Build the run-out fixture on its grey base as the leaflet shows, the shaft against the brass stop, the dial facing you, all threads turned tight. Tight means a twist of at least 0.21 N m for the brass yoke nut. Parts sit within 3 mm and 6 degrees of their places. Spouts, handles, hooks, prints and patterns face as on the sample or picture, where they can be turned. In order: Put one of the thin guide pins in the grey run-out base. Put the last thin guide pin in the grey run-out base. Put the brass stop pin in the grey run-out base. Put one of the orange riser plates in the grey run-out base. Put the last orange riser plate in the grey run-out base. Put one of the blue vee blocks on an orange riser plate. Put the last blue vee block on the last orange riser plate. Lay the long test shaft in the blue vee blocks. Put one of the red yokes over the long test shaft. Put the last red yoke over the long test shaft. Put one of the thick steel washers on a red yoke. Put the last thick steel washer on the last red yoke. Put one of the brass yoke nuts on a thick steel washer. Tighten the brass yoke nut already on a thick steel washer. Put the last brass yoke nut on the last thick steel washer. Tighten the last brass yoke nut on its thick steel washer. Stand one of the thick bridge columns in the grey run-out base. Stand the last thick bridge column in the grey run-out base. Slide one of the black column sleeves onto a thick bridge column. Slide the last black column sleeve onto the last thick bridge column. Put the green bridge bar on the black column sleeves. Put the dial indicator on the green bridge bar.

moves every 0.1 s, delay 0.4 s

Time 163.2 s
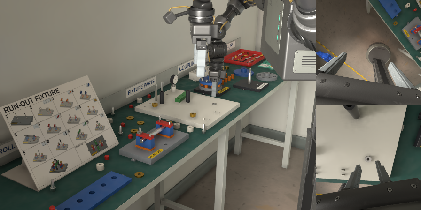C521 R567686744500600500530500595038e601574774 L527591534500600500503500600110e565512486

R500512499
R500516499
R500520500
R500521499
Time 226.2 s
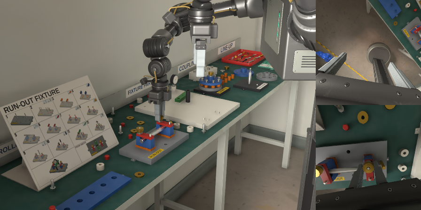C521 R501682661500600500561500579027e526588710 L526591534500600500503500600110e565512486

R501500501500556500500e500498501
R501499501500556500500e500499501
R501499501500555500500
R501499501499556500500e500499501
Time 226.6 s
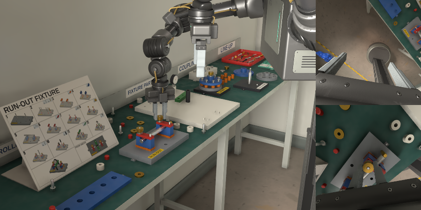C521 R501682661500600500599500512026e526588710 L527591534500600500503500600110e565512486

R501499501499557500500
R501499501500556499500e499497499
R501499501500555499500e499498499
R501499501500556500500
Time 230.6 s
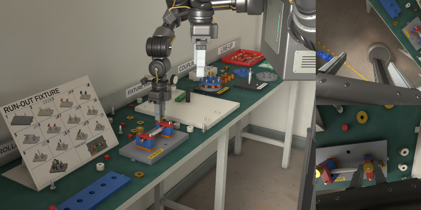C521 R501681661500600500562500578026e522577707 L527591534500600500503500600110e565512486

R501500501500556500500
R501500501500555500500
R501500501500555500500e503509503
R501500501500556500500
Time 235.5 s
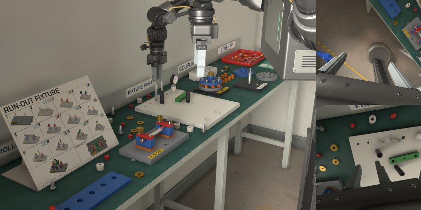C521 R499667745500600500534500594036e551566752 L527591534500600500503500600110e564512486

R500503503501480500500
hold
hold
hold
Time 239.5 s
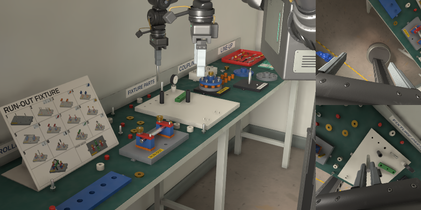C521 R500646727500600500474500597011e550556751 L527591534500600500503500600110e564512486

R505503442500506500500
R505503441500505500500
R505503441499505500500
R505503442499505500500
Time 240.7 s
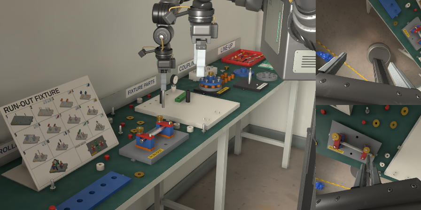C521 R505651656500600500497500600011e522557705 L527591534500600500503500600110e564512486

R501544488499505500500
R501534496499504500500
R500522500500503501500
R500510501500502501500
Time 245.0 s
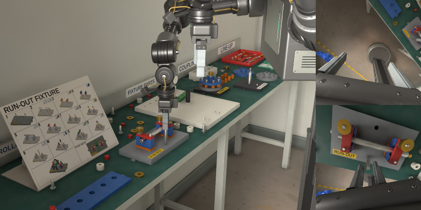C521 R507677637500600500510500599024e519576689 L527591534500600500503500600110e564512486

R499488555500495499500
R499495556500494499500
R499498556500494500500
R499500556501494500500e520494544
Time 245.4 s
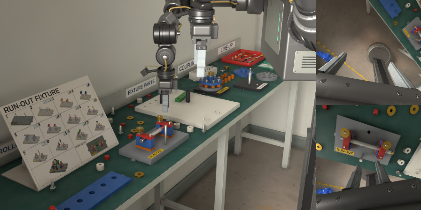C521 R507662648499600500507500600036e521565704 L527591534500600500503500600110e564512486

R499501556501494500500e521493540
R499501556500494500500
R499501556500495500500
R499502557500495500500
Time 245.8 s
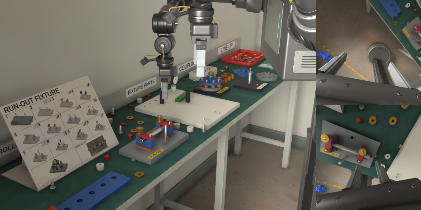C521 R506660671500600499499501600036e528562723 L527591534500600500503500600110e565513486

R498501556500494500500
R499500556500494500500
R499500556501494500500e524497525
R499501556501494500500e521496520
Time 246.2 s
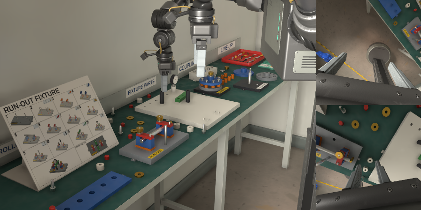C521 R506660694500600500491500600036e539561739 L527591534500600500503500600110e565512486

R499501556501494500500
R499501556500494500500
R500501556500494500500e521506518
R499501556500494500500e518509515
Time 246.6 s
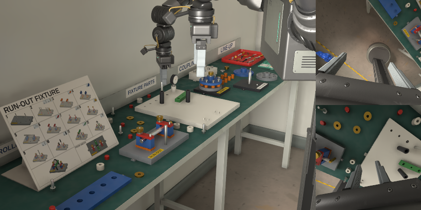C521 R506661717500600500482500598036e549560750 L527591534500600500503500600110e565512486

R499503556501494500500e513507511
R498506556501494500500e507506507
R499511551501494500500e503512503
R499516545500494500500e499516499
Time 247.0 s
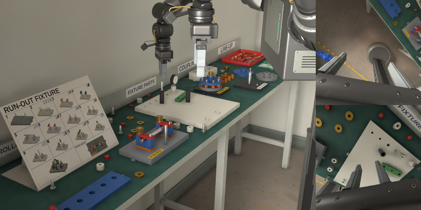C521 R505661740500600499474501597036e557562756 L527591534500600500503500600110e564512486

R499518532500495501500e497513498
R499516517501496501500
R500511506
R500505501500499500500
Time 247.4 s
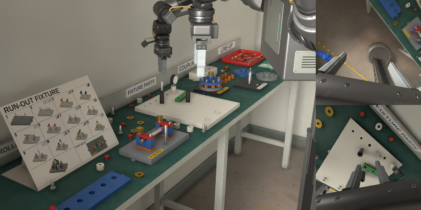C521 R505664762501600500466500594036e559567758 L527591534500600500503500600110e565512486

hold
hold
hold
R500503500500500500492
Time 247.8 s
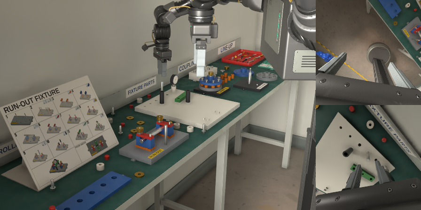C521 R505670768500600500461500592036e557569757 L527591535500600500503500600110e564512486

R500507499
R501514499
R500520499
R500523500
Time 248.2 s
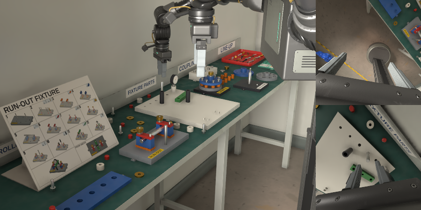C521 R505671768500600500461500592030e557570757 L527591534500600500503500600110e564512486

R500523500
R500517500
R500511500
hold
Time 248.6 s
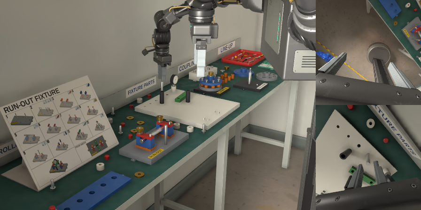C521 R505678768500600500461501592028e555574755 L527591534500600500503500600110e564512486

hold
R500500500
R500500500501500500472
hold
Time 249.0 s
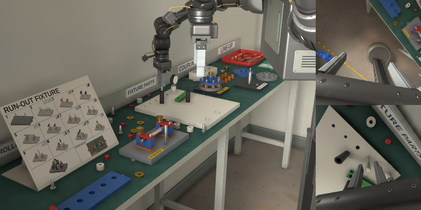C521 R505683768500600499461501592028e554578753 L527591534500600500503500600110e564512486

R500500500500500500500
hold
hold
hold
hold
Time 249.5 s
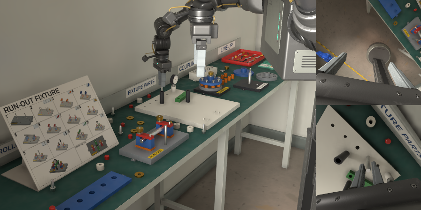C521 R505683768500600500461500592011e554578753 L527591534500600500503500600110e564512486

hold
R500493500
R500485500
R500470499
R500457497
R499449490500501500500
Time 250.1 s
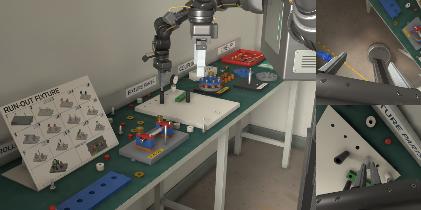C521 R505682768500600500461500592011e554577754 L527591534500600500503500600110e564512486

R498449480500503500500
R495459465500505500500
R493473452500506500500
R491487445500506499500
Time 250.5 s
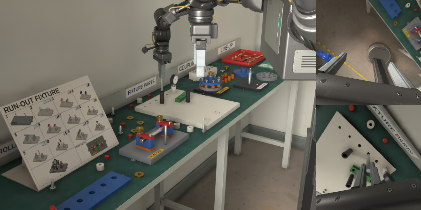C521 R505667767500600500462500592011e558568757 L527591535500600500503500600110e564512486

R490496442499506499500e482496487
R490503441499506500500e479499484
R491505441499506500500e478502482
R492507440500506500500e474504477
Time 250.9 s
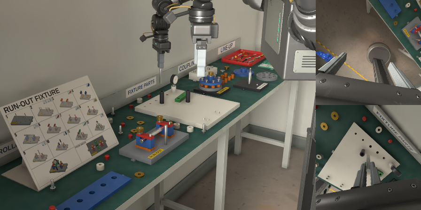C521 R502655750500600501469499595011e558561757 L527591534500600500503500600110e564512486

R492506442500506500500
R491506441500507500500
R491507441500507500500
R491506441499506500500
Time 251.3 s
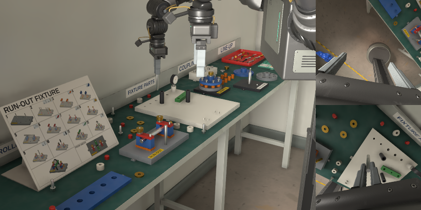C521 R498657726500600500477500597011e548562749 L527591534500600500503500600110e564512486

R492506442499506500500
R491506441500506500500
R491506441500507500500
R491507442500507500500
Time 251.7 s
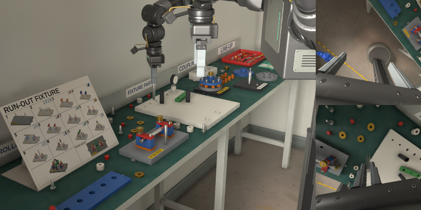C521 R494659702500600500486500599011e537565737 L527591534500600500503500600110e564512486

R492508442500506500500e481507454
R491510443500506500500e482507450
R492514446500506501500
R493522452499506501500
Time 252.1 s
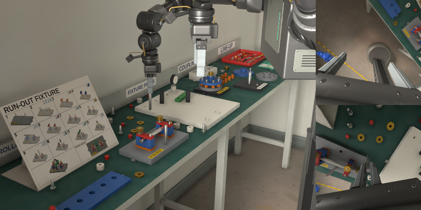C521 R491662678500600500496500600011e527569720 L527591534500600500503500600110e564512486

R495528463500506500500
R497525479500505500500
R499519492500504501500
R500510500
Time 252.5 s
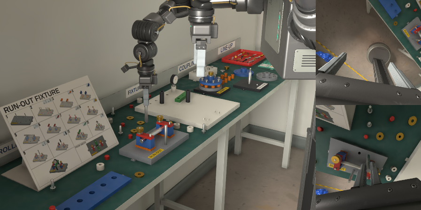C521 R487668656500600500504500600011e521574700 L527591534500600500503500600110e564512486

hold
hold
hold
hold
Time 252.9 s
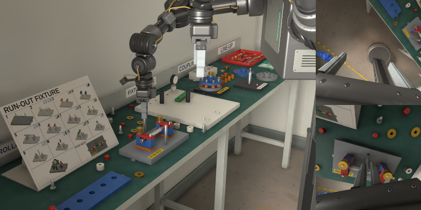C521 R486677650500600500510500600011e520580693 L527591534500600500503500600110e564512486

R500500500
R500502500
R500504501
R500505500
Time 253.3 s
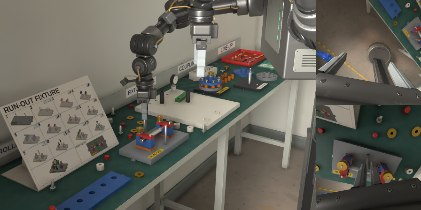C521 R486677650500600500510500600011e520580693 L527591534500600500503500600110e564512486

R500505500
R500505500
R500506500
R500506500
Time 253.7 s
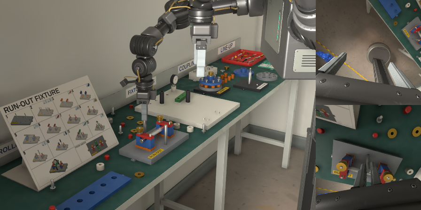C521 R486678651500600500510500600011e520581693 L527591534500600500503500600110e564512486

R500507500500500500500
R500508500
R500509501
R500510501
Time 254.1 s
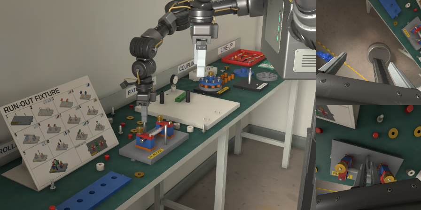C521 R486680650500600500510500600011e520583692 L527591534500600500503500600110e564512486

R500510501
R500510501
R500509501
hold
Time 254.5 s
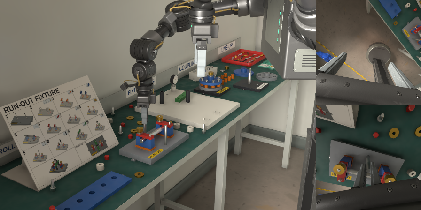C521 R486682650500600500510500600011e521584692 L527591534500600500503500600110e564512486

R500507501
R500504501
R500502501
R500500501
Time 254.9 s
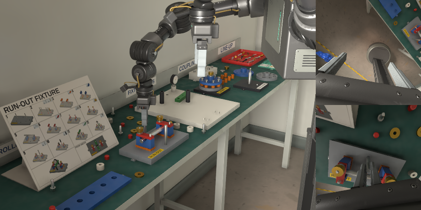C521 R486683650500600500510500600011e521585691 L527591534500600500503500600110e564512486

hold
hold
hold
hold
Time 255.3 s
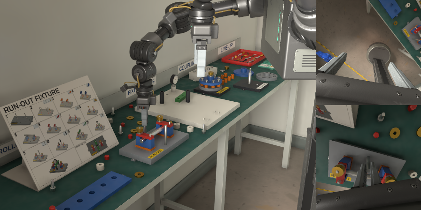C521 R486683650500600500510500600011e521585691 L527591534500600500503500600110e564512486

hold
hold
R500500501
hold
hold
R500501501500500500513
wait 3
R500497500
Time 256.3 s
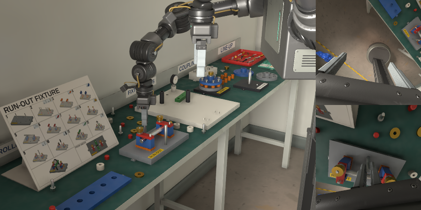C521 R486683651500600500510500600011e521585692 L527591534500600500503500600110e564512486

R500492500
R500482500
R501469502
R502460509500500500514
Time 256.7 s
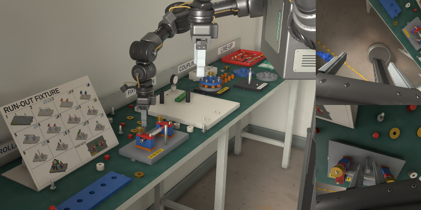C521 R486683651500600500510500600024e521585692 L527591534500600500503500600110e564512486

R504460523500501500500e500468527
R507467537500502500500e505465537
R509479549500503499500
R510491554500503499500
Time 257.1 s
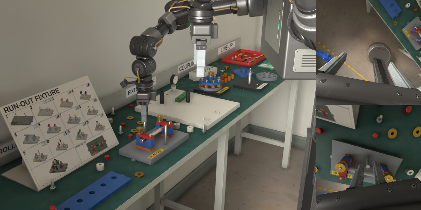C521 R486674651500600500510500600024e520578696 L527591534500600500503500600110e564512486

R510500555500503499500
R510505555500503500500
R510507555500503500500
R511507556500503500500
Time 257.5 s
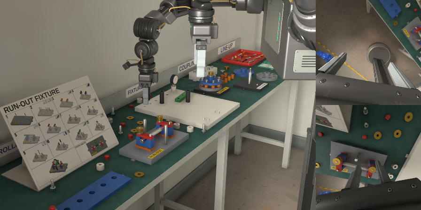C521 R489663667500600500513500599038e524568713 L527591534500600500503500600110e564512486

R511507556500503500500
R510507555500503500500
R510508555500503500500
R510507555500503500500
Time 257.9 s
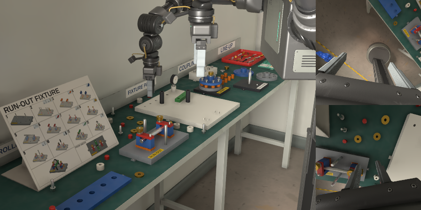C521 R493665689500600500517500599038e533568731 L527591534500600500503500600110e564512486

R510507556501503500500
R510507554501503500500
R510509554500504500500
R509510552500503500500
